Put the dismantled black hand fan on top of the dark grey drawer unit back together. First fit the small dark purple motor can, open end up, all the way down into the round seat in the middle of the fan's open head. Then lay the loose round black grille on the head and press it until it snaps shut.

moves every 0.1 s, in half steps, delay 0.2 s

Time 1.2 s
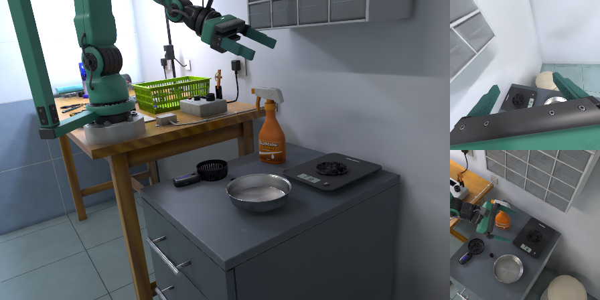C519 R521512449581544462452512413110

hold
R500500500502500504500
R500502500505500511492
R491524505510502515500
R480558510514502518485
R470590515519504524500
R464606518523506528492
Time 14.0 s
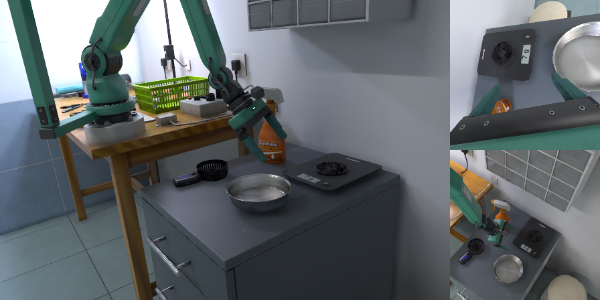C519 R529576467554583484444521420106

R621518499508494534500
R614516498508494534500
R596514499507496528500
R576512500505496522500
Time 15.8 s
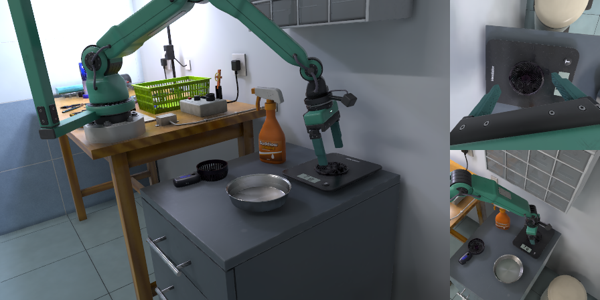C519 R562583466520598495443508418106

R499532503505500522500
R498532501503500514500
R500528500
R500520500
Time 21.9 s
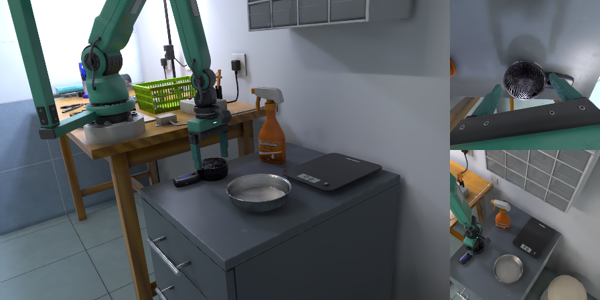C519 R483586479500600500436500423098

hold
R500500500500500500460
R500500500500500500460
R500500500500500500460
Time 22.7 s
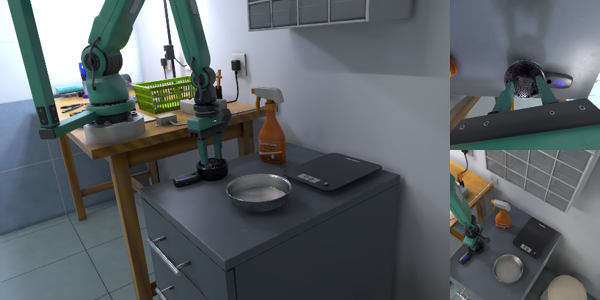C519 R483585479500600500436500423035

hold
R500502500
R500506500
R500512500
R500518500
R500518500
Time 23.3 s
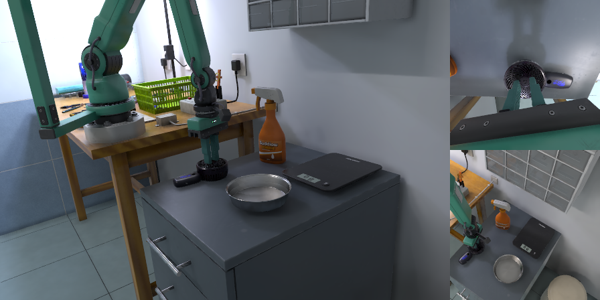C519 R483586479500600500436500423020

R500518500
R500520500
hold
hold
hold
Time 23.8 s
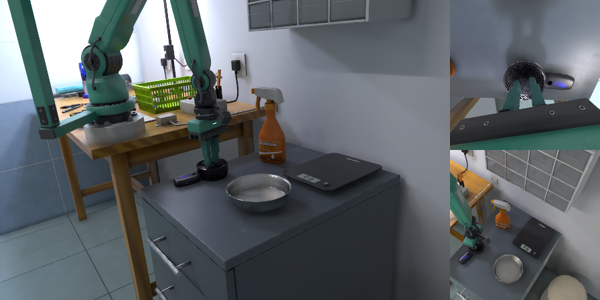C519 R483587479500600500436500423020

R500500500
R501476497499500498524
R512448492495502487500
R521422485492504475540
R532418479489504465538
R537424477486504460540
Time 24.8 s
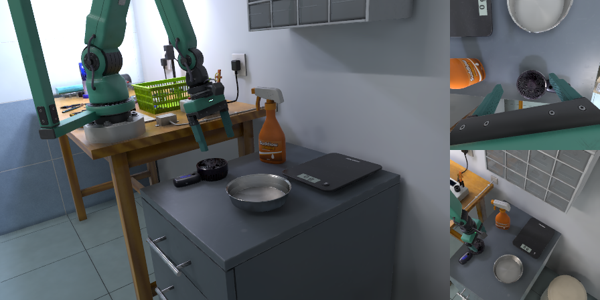C519 R490570474525596491436510424105

R515478490494502483500
R510486493496500488500
R505492497
hold
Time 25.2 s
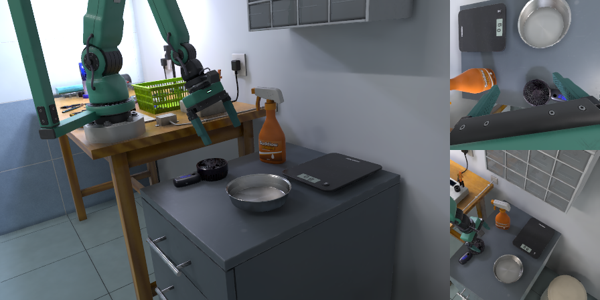C519 R493565472538591486436515424110

hold
R500500500500500500500
hold
hold
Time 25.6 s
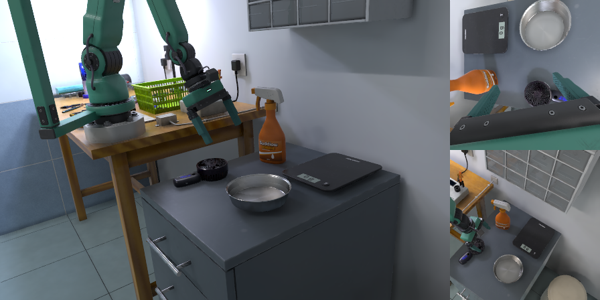C519 R494564472540591486437516424110

hold
hold
hold
hold
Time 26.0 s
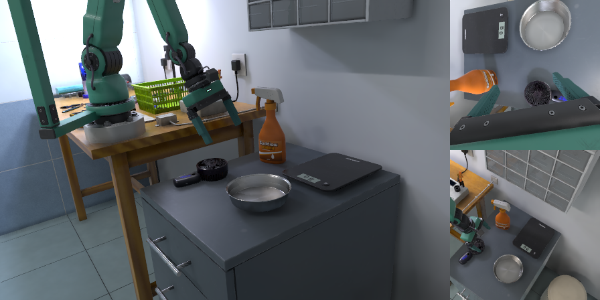C519 R494564472540591486437516424110

hold
hold
hold
hold
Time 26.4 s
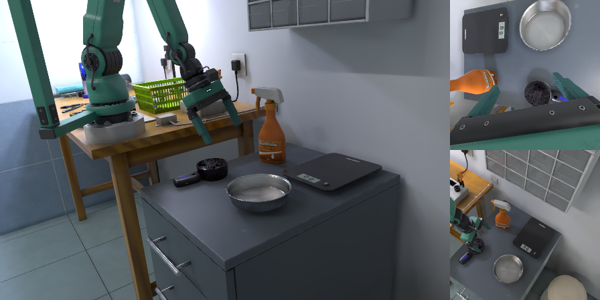C519 R494564472540591486437516424110

done
